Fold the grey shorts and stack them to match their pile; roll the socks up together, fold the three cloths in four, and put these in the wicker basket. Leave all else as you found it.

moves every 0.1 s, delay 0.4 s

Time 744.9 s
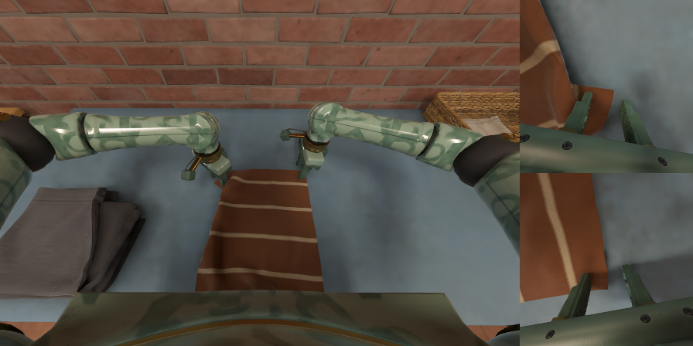C556 R534622339490599500502500600046e598557297 L466623331501600500425500566041e401550303 E500556

hold
R500502499500500500494 L500503499500500501495
R500502499500500500487 L501503499500500501489
R500502498 L500503499
R500502499501500500493 L500503500500500500494
R500502498 L500503499
R501502499500500500494 L500503499500500501490
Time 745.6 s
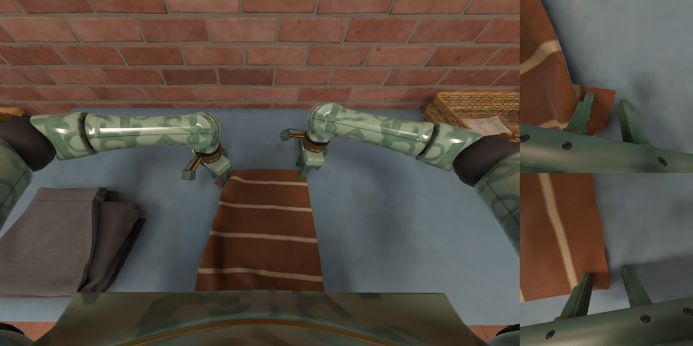C556 R534622339490599500502501600033e598557297 L466623331500600500425500566030e402550303 E500556

R501502498 L501503499500500501490
R500502499500500500490 L500503499501500501495
R500502498500500500490 L500503499
R500502498500500500497 L500503499500500500496
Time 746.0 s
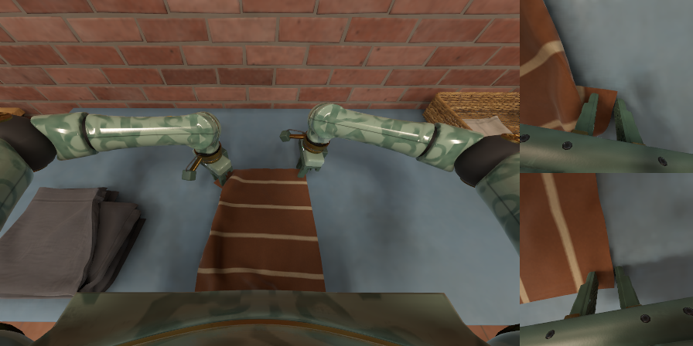C556 R534622338490599500502500600021e598557297 L466623330501600499425501566016e402550303 E500556

L501503499
R500502499500500500495
R500502498 L501503498
R501502498
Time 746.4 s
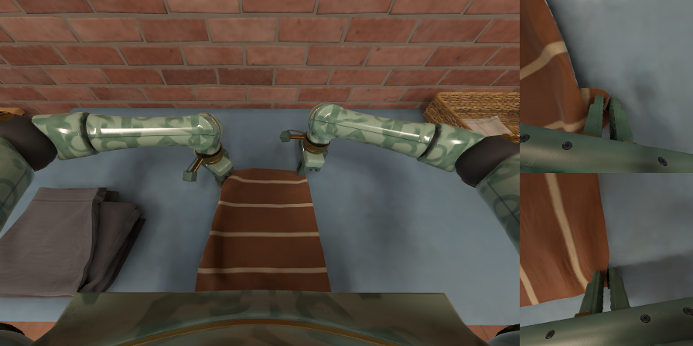C556 R534622338489599500502500600006e598557297 L467623330500600500424500566005e402549303 E500556

R501502498
hold
hold
hold
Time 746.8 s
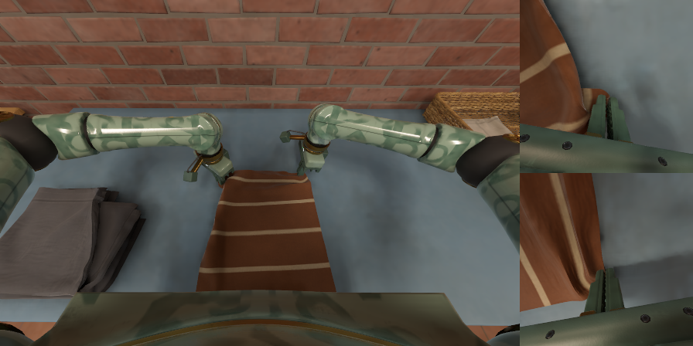C556 R534622337490599500502500600002e599557296 L467623330500600500424500565005e402549303 E500556

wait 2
R501495499 L499495500500506500500
R501489500 L498487503501512499500
R500484501 L497481506502514498495
R500483501 L497481506502514498500
R500484502 L497482507501514498500
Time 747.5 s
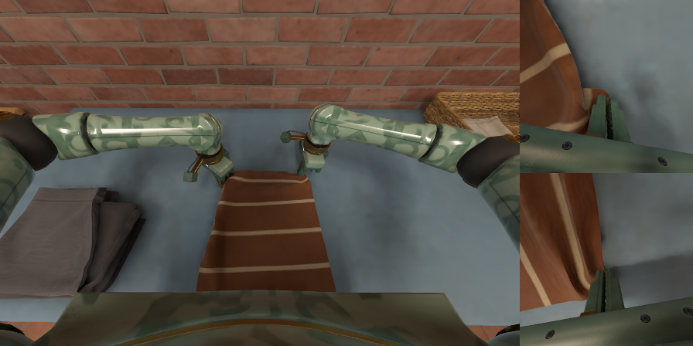C556 R534622337489599500502500600002e599557296 L467623329500600500425500566004e402549303 E500556

R500485504 L498483509501514498500
R500484506 L498484511501514499500
R501485507 L498484512501514499500
R501486508 L498485513501514498500
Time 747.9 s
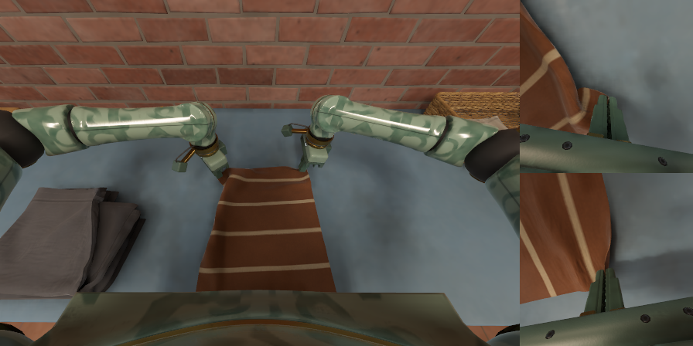C556 R535616337490599500502500600002e600554297 L466615332503600502440500580002e400547302 E500556

R500487509 L498487514501514498500
R500488510 L499489515501514498500
R500491510 L500491515501513499500
R501493511 L500494515500511499500
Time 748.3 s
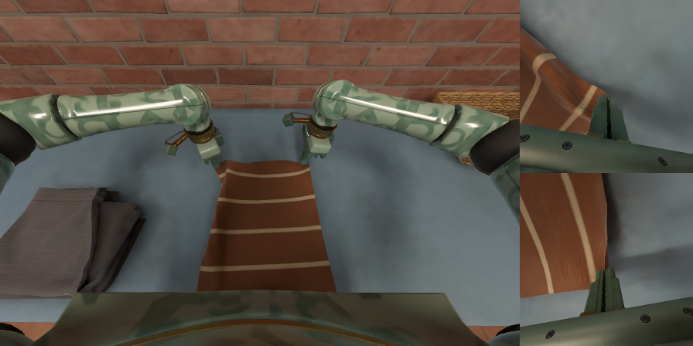C556 R535609340489599500502500600002e599550298 L465608337506600503458500591002e398544302 E500556

R500494512 L500496515500509499500
R500495512 L500497515501508499500
R501496513 L500497516501508499500
R501497514 L501497517500508500500
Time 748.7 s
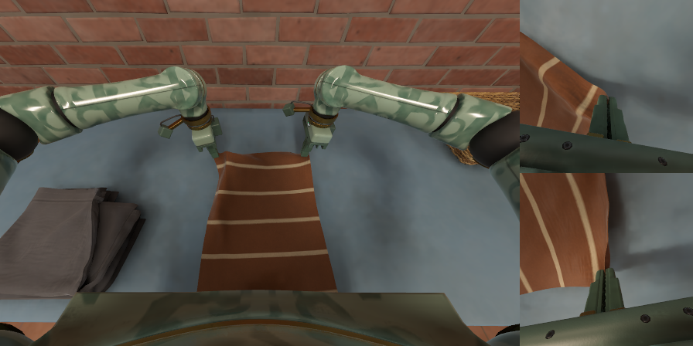C556 R535604345489599500502500600002e597547300 L465604344509600501479500598002e400543303 E500556

R500497514 L501497517500508500500
R501498515 L501498518501508499500
R501498515501500500500 L501499517501507499500
R500499509 L501500510501504500500
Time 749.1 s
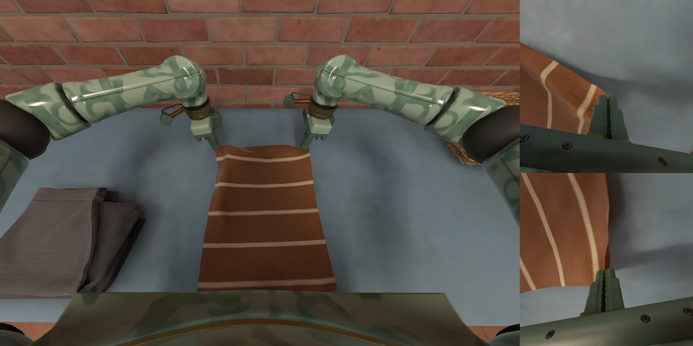C556 R535603351489599500502501600002e594547302 L465603352510600500492501600002e404544305 E500556

R500499503
hold
L499499499500500500500
hold
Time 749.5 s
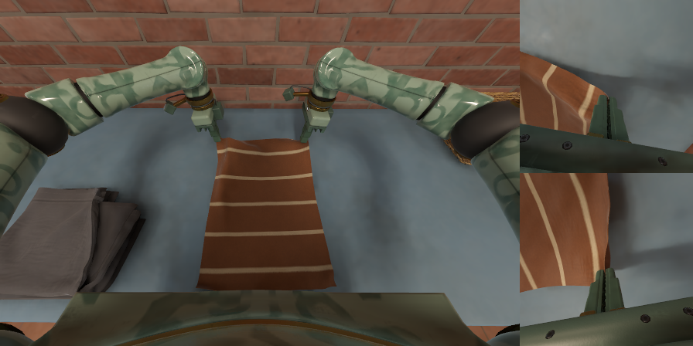C556 R536602357489599500502500600002e591546303 L465602358510599500501500600002e408545306 E500556

hold
hold
hold
R501492492501500500500 L501491492501501500500
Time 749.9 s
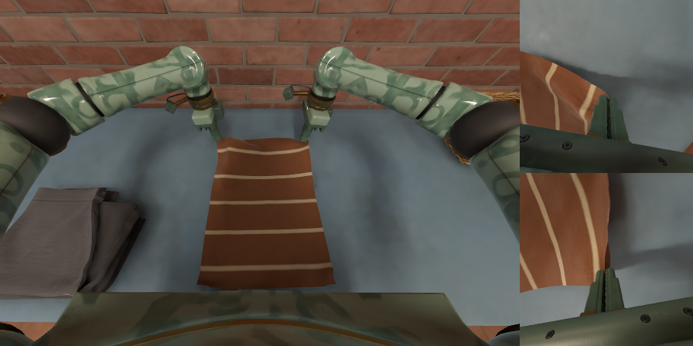C556 R536602357489599500502500600002e590546303 L465602358510599500501500600002e409545307 E500556

R502484484503500500500 L501484484503501500500
R503482480504500500500 L501482480504500500500
R503485480503500500500 L501485480503500500500
R503489482502500500500 L501489482503500500500
R503492483503500500500 L501492482503500500500
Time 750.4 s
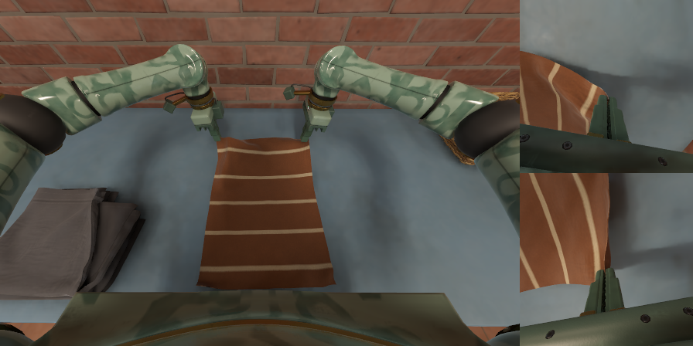C556 R536600355489599502502498600002e592546302 L466600356510599501502498600002e408544306 E500556

R503494482504500500500 L501493482503500500500
R502494482504500500500 L501494482503500500500
R502496483503500500500 L501496482504500500500
R502497485503500500500 L501497484504500500500
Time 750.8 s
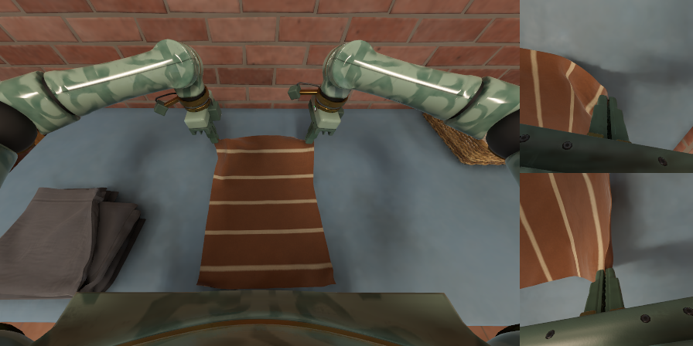C556 R537594347489599507502493600002e599542299 L466594348510599507502493600002e401541303 E500556

R501498491 L500498490
R500499496 L500499496
hold
hold
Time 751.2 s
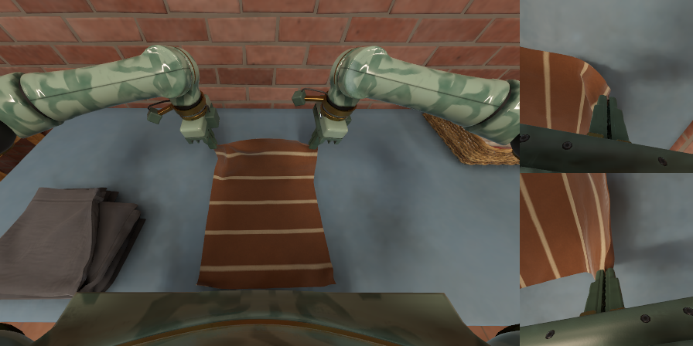C556 R538592339489599514502487599002e606541295 L466592340511599514502486599002e395539300 E500556

hold
hold
hold
hold
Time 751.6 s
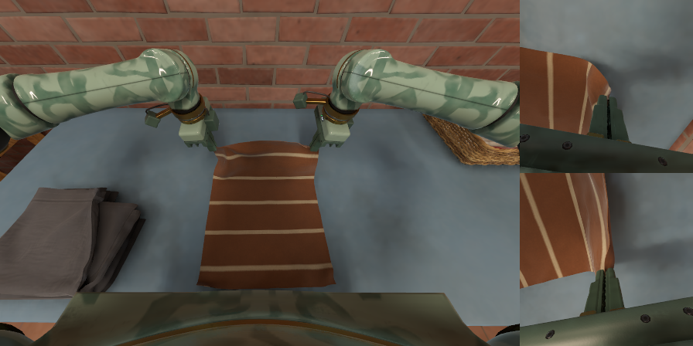C556 R538592338489598514502486599002e606541294 L466592339510599514501486599002e395539300 E500556

B495500500
B483500500
B469499500
B457498500
B448498501
B442498501
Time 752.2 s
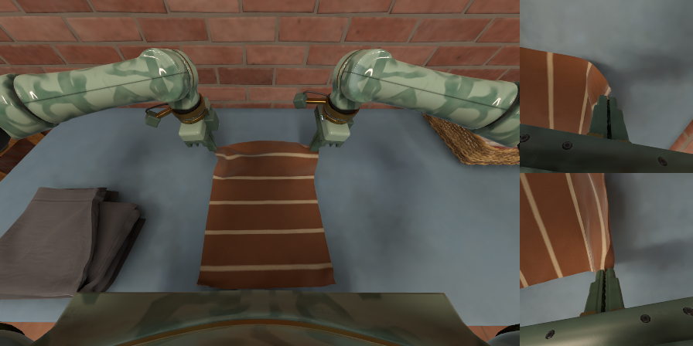C557 R538592338489599514502487599002e606541294 L466592339511599513502486599002e395539299 E500556

B440499500
B439499500
B443498500
B451498501
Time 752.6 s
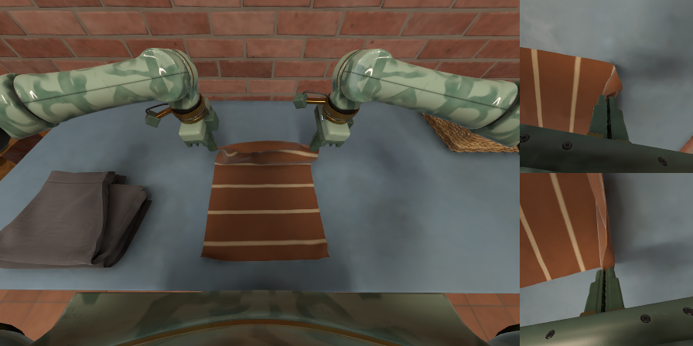C556 R538592338489598514502486599002e606541291 L466592339510599514502486599002e395539297 E500556

B461499501
B474499500
B488500500
hold
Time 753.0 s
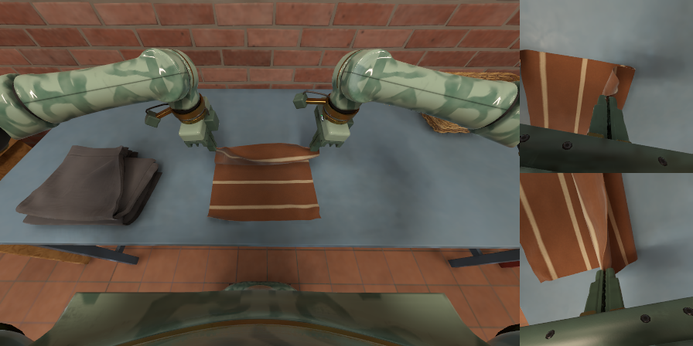C556 R538592338489598514502486599002e606541295 L466592339511598514502486599002e395539301 E500556

hold
hold
hold
hold
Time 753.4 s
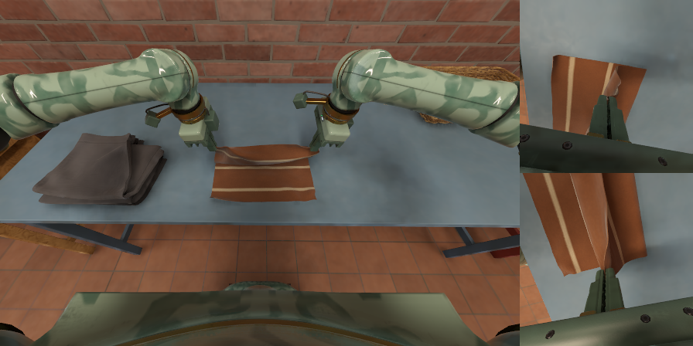C556 R538592339489598514502486599002e606541295 L466592339511598514502486599002e395539301 E500556

hold
hold
hold
hold
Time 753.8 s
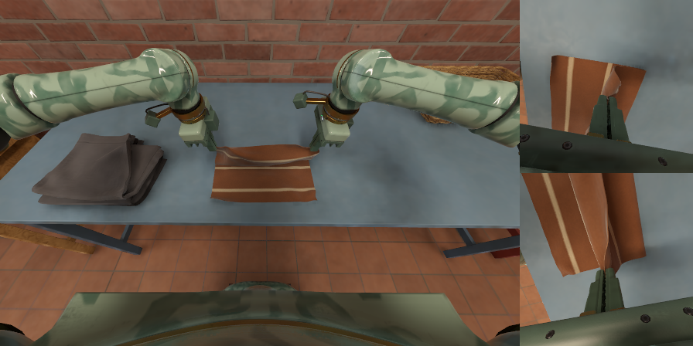C556 R538592338489598514502486599002e606541294 L466592339510599514502486599002e395539300 E500556

hold
R500505494504500500500 L500505494504500500500
R501511487507500499500 L500511487507500501500
R502514484508500499500 L500514484508500501500
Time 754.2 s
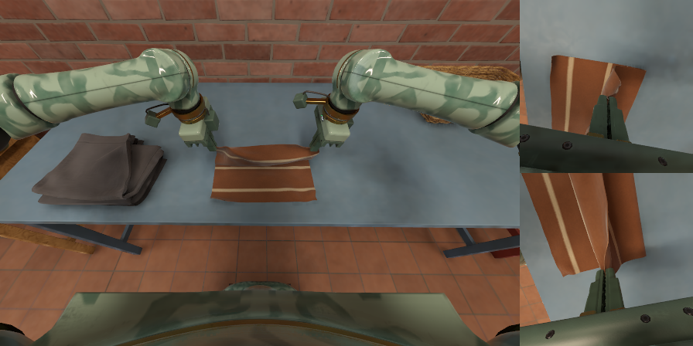C556 R538592338489598514502486599002e606541294 L466592339510599514502486599002e395539300 E500556

R501514485508500499500 L500514485508500500500
R501514486508500499500 L501514486508500500500
R500514486508500500500 L500514486508500501500
R501514487508500500500 L500514486508500501500
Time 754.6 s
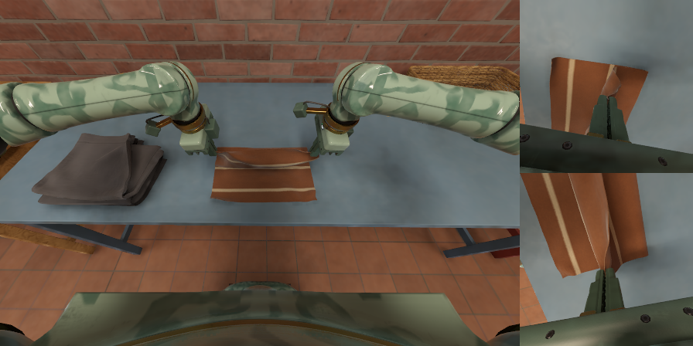C556 R538595335490597520502480598002e608543293 L466595336510597520502480598002e393540299 E500556

R501514487508500499500 L500514487508500500500
R501514487508501499500 L500515487507500500500
R501514487508501499500 L500515487507500501500
R501515488507500500500 L500515488507500501500
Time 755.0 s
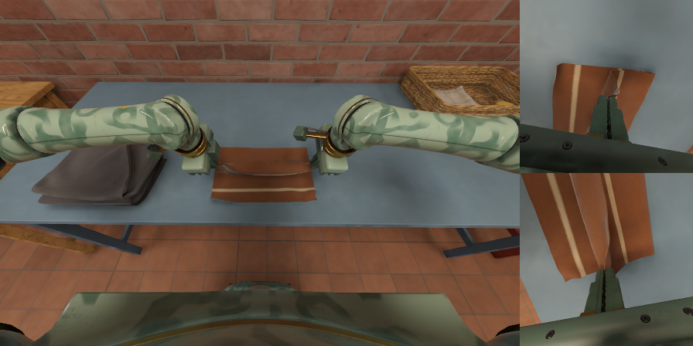C556 R538602329491594533502467594002e612548288 L466602329509594533502466594002e390546296 E500556

R500516488507500500500 L501515488507500500500
R500515488507500499500 L500515488507500500500
R500515488507500499500 L500515488507500501500
R501515489507501500500 L500515488507499501500
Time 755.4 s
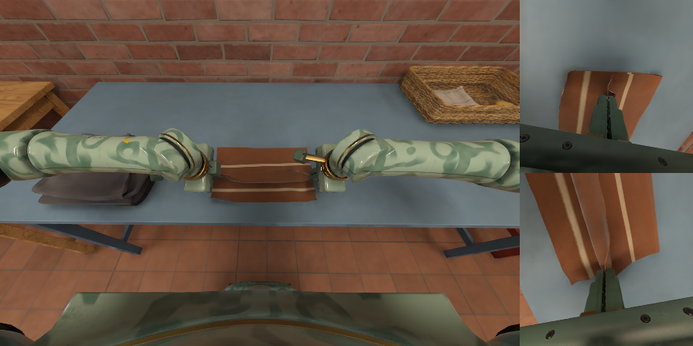C556 R539608324493590543502457590002e613552286 L466608324509590542502458591002e390550294 E500556

R501514490507501500500 L501514489507499500500
R500509493 L500509494505500500500
L500503498
R500500500
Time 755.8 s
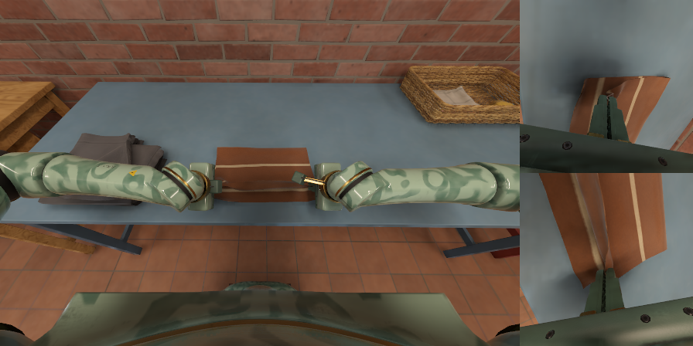C556 R539615319494585552501448586002e614559283 L467615319508586551502449586002e390557292 E500556

hold
hold
hold
R501499501 L498499501
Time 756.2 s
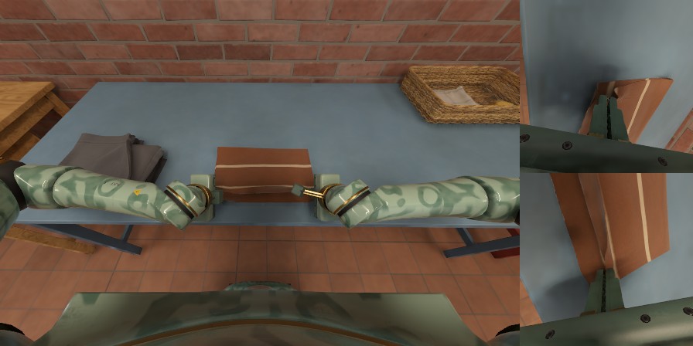C556 R539618317494583556502444583002e613563281 L467618317508583556502444583002e390562291 E500556

R502499502 L497499501
hold
hold
L500500500
hold
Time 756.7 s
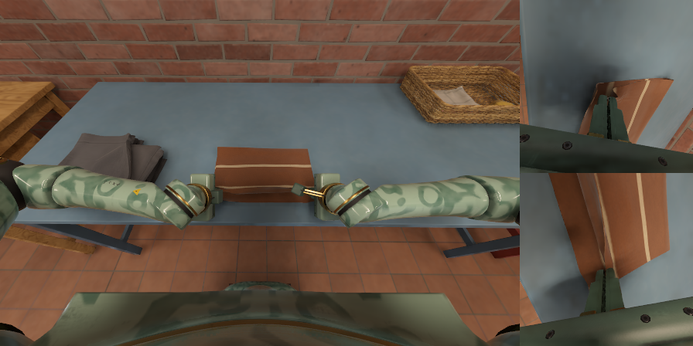C556 R539618317494583556502444583002e614563281 L466618317508583556502444583002e390562291 E500556

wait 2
R500499499500500500510 L500499500500500500510
R500499500500500500519 L500498500500500500519
R500498500
R500498500501500500511 L500498499500500500530
R500498499 L500498499
R500498499500500500510 L500498500500500500529
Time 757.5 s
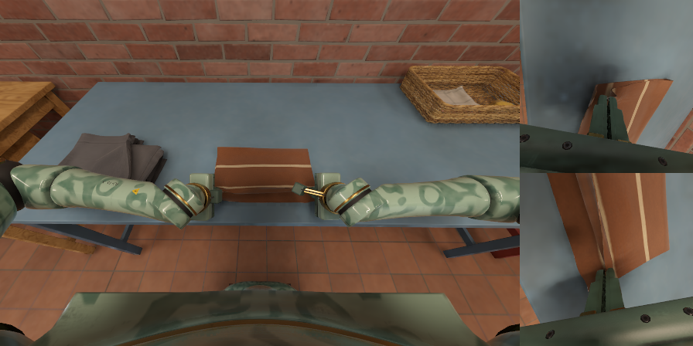C556 R539618317494583556502444583004e614563280 L466618318508583556502444583002e390562290 E500556

R500497500 L499498500
L499498499
R500499499 L500498499
hold
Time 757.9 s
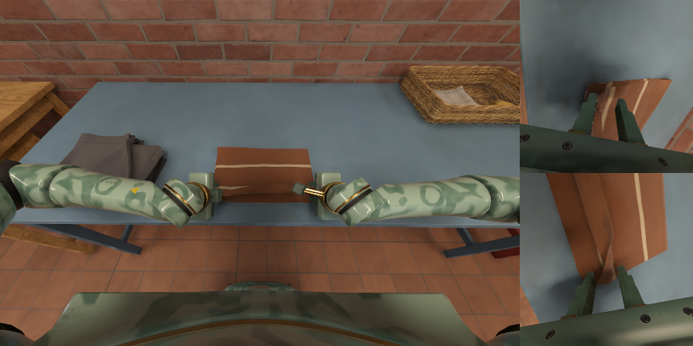C556 R539618317494582556502444583032e614563280 L466617318508583556502444583032e390561291 E500556

hold
L500500500
hold
hold
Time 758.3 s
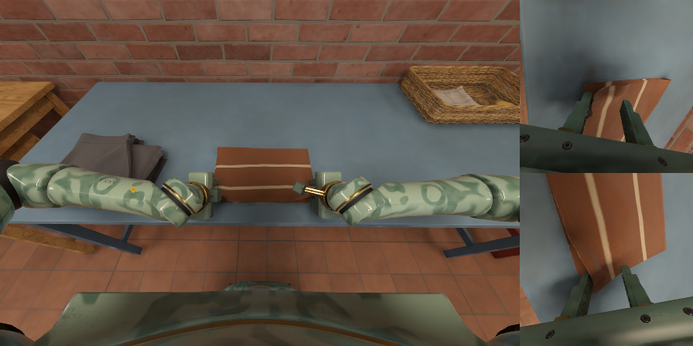C556 R539617317494583556502444583042e614562281 L466617318508583556502444583042e389561291 E500556

R503494494496499501500 L497494494496500499500
R505488490492499501500 L494488489492501499500
R507485490491499502500 L493484490491501498500
R507485493491499502500 L493485493491501498500
R508484496489499501500 L492484496489501499500
R508483498488500500503 L492483498488501500503
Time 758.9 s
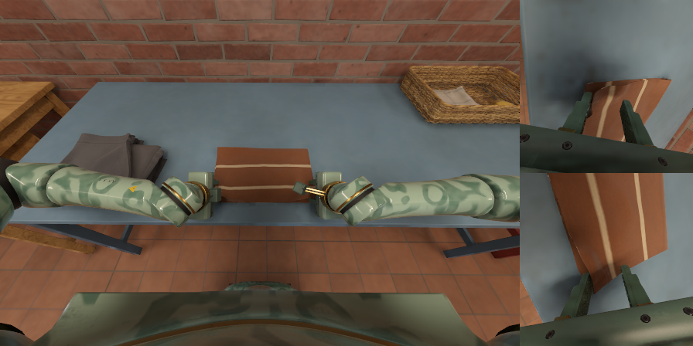C556 R540616316493584554502446584042e615561280 L465616317509584554501446584042e389560290 E500556

R509482500487500500500 L491482500487500500500
R509482501487500500500 L491482501487500500500
R510481503487500500500 L491481504487500500500
R510480505487500500503 L491480506487500500503
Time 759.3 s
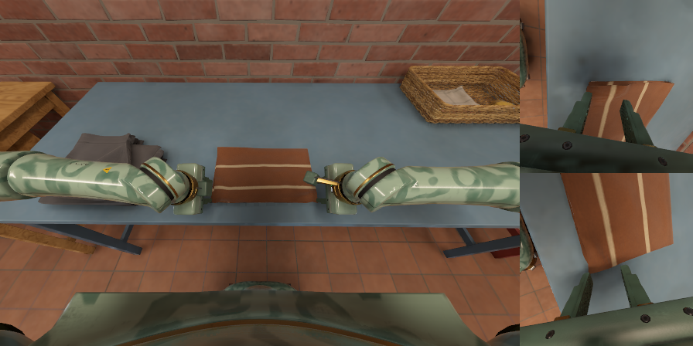C556 R543609313490592539502461592042e620552278 L462608314511592539502461592043e383550288 E500556

R510479508487500500500 L490478508487500500500
R509479510488500500500 L490479509488500501500
R505486506492500500500 L494487506492500500500
R502495502 L498495502497500500500
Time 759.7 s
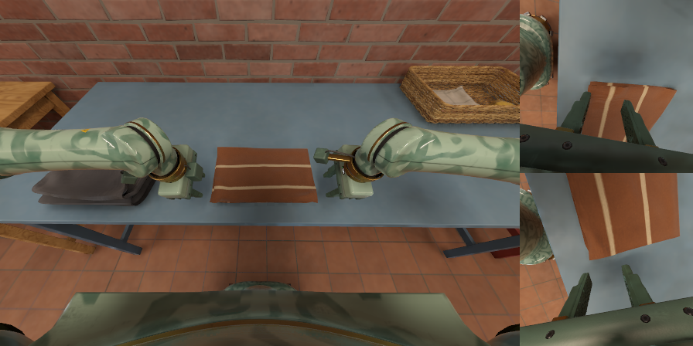C556 R547602314490597523502477597045e621546278 L458601314511597523502477597045e381544288 E500556

hold
hold
B500501499
B500505493
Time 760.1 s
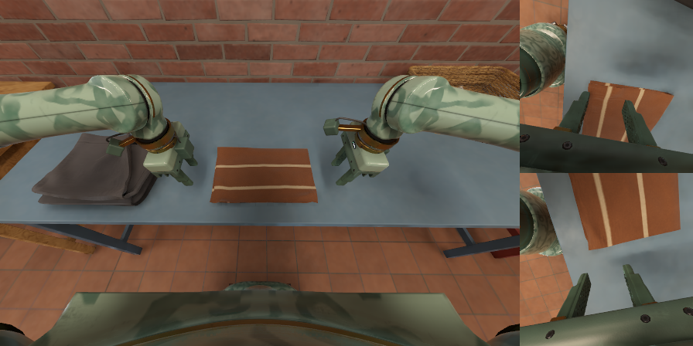C556 R550593317489599507502493600048e621540280 L454593318511599506502494600048e381538288 E500556

B501514480
B502524466
B503533453
B504541443
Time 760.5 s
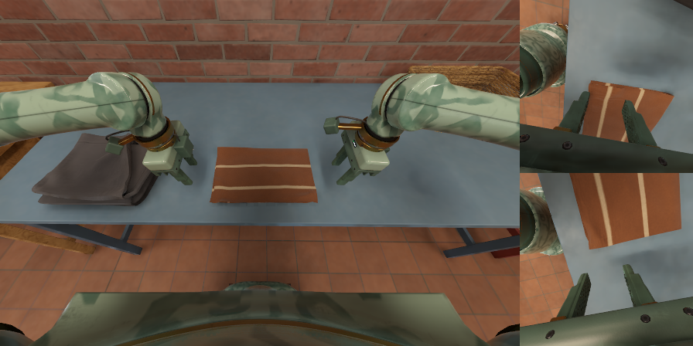C556 R551594317489599507502493600048e620540280 L454593318511599506502493600048e381538288 E500556

B505547434
B506551428
B506552426
B506551427
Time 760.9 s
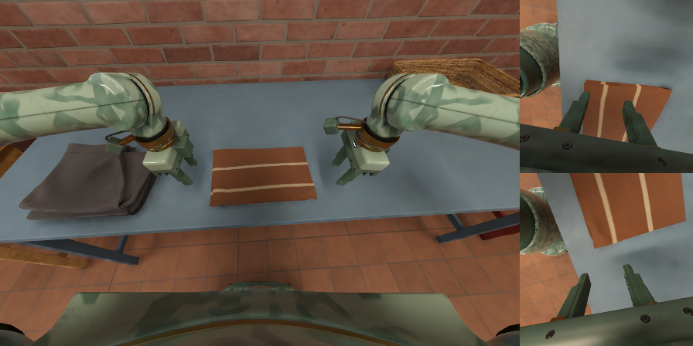C556 R551594317489599507502493600048e620540280 L454593318511599506502493600048e381538288 E500556

B506549431
B505545437
B504539445
B503530457
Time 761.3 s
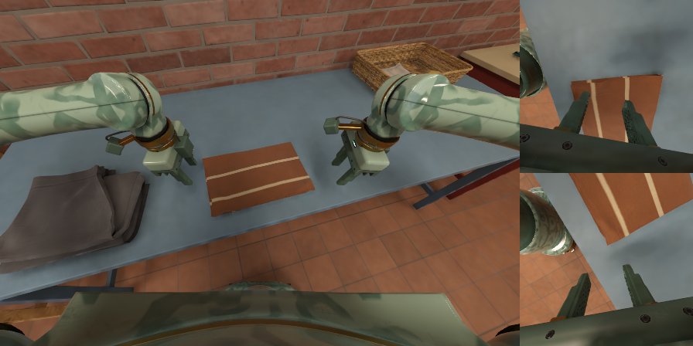C556 R551594317489599507502493600048e620540277 L455593318511599506502493600048e380538292 E500556

B502520471
B501511485
hold
hold
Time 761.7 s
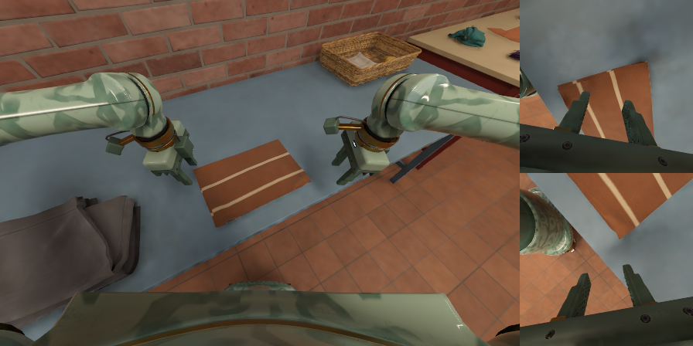C556 R551594317490599507502493600048e621540280 L455593318511599506502493600048e381538288 E500556

hold
hold
hold
R486500496499507500500 L497500503500501500500
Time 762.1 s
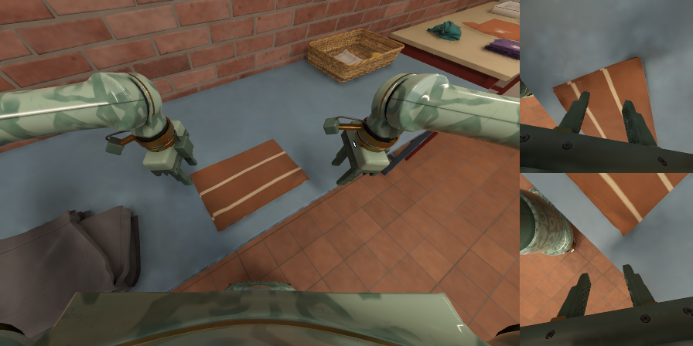C556 R551594317490599507502493600048e621540280 L455593318511599506502493600048e381538288 E500556

R471500492499513500503 L494500506499502501500
R465500491499516499500 L492501507498502501500
R466500491498516499500 L493501507499502501503
R467501490498516500500 L494501506499502501500
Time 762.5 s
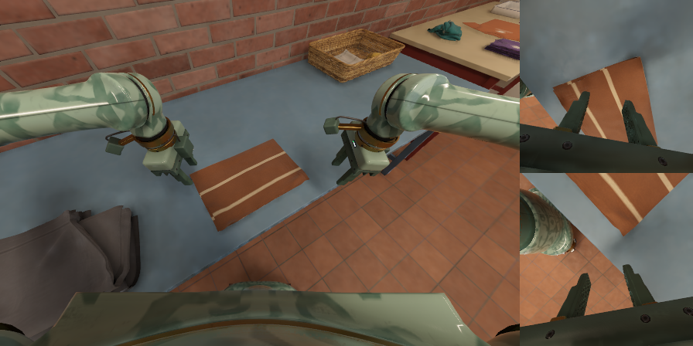C556 R550594317490599507504493600048e621540280 L454593318511599506502493600048e381538288 E500556

R468501490499516500500 L494501506499502501500
R469501491499516499500 L494502507499502501500
R470502491498516500500 L494502507499502501500
R470502491498516500500 L495502506499502501500
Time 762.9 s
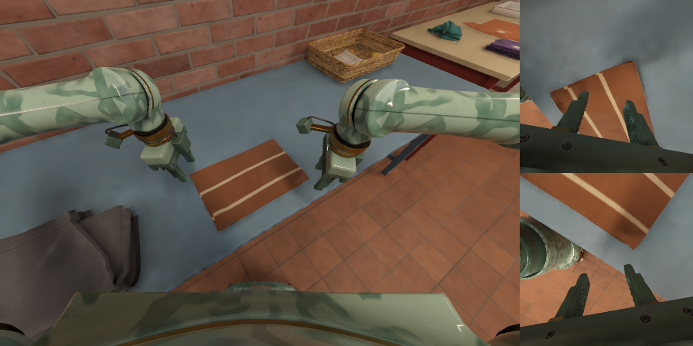C556 R535594314492599507527496596051e611538290 L452594321509599504506495600051e381538288 E500556

R471502491498516500503 L495502505499502501503
R472503490499516500500 L495503505499502501500
R472503490499516500500 L496503506499502501500
R473503490498515500500 L496503506499502501500
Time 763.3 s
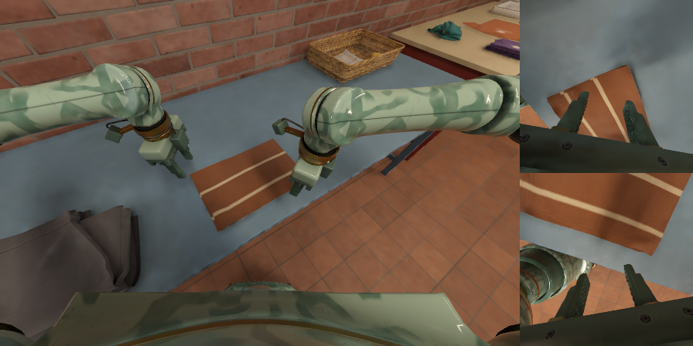C556 R520595309494600506552498586051e595534302 L449595325508600502509498600051e381538288 E500556

R474502491498515500500 L496503505499502501500
R474503491499517500500 L496504505500502502500
R475503491499518500500e470498505 L496504505500502502503
R476504491499518500503e472499504 L497504505500502501500
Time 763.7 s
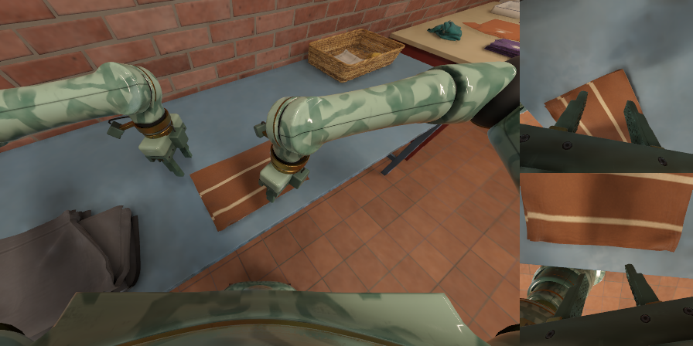C556 R509597306496600505568499573054e585532306 L447596327506600500512499599054e382539289 E500556

R476505490499518500500e472499503 L497505505501502501500
R477506491499518500500 L497506505501502501500
R477506491500518500500 L497506505500502501500
R477507491500518500500 L498507505500502501500
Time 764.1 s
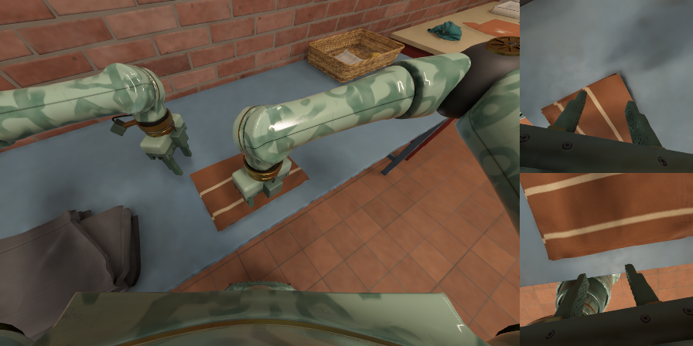C556 R498598303498600504585500553054e571530310 L445598330504600499515501599057e383540290 E500556

R478507491499518500503 L498507504501503501503
R478508491499518500500 L498508505
R479508491499517500500 L498508505500502501500
R480509491499517500500 L499509504500503501500
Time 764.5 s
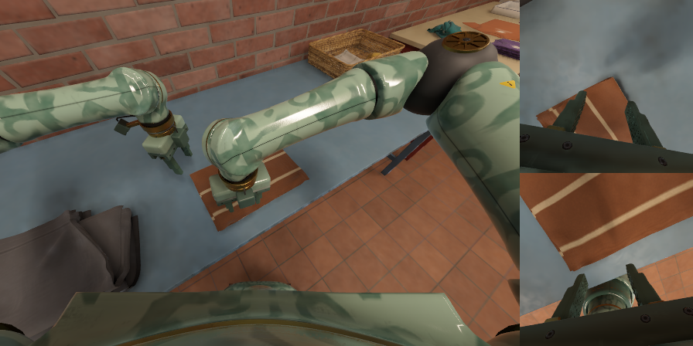C556 R488601299499600503596500528057e559529311 L444601332503600499518500598057e383541290 E500556

R481509491499518500500 L499509504
R482509491499518500500 L499509504501502501500
R483509492500517500503 L500509504501502501503
R489505494500510501500
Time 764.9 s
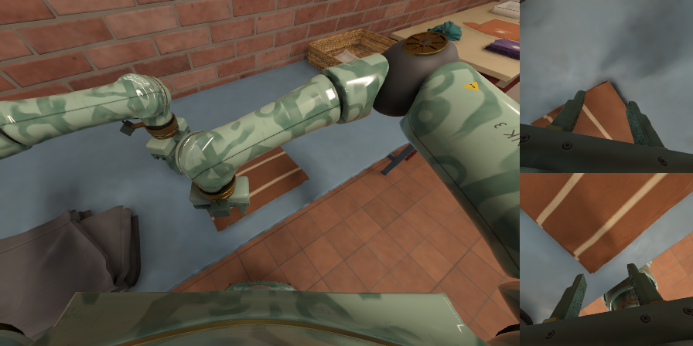C556 R478605295500600501600500501060e547529310 L443605334501600499522500598060e384543291 E500556

L500501500
hold
R501500500500500500500
R500500500
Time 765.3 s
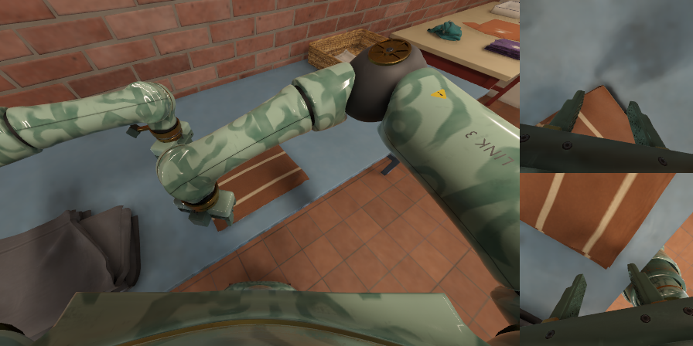C556 R470609292500600500597500475063e536530307 L443609336500600500525500597063e386546292 E500556

hold
hold
hold
hold
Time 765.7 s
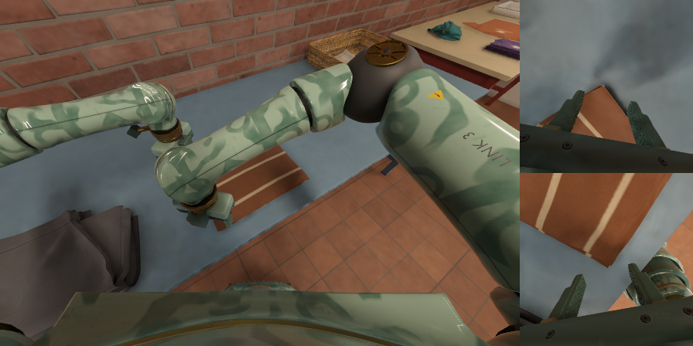C556 R470609292500600500597500475063e536530307 L443609336500600500525500597063e386546292 E500556

R501508501e502510501 L503508497
R501516503500500500504 L506516495500500500503
R501518504 L507518495
R501517502 L505517496
R501516500 L502516497
R500514500 L501514499
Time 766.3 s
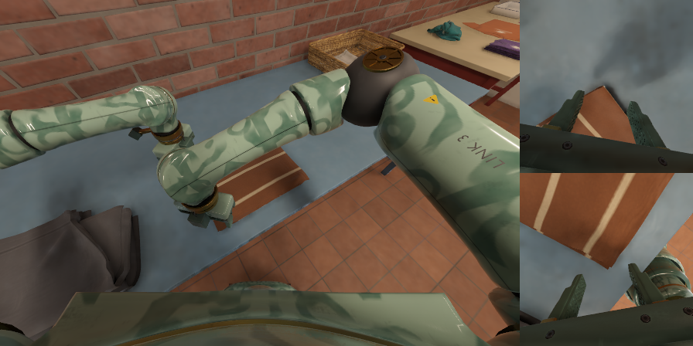C556 R470612293500600500597500475065e537532308 L444612335500600500525500597064e386547292 E500556

R500513499 L500513499
R500512499 L500512499
R500507499 L500507500
hold
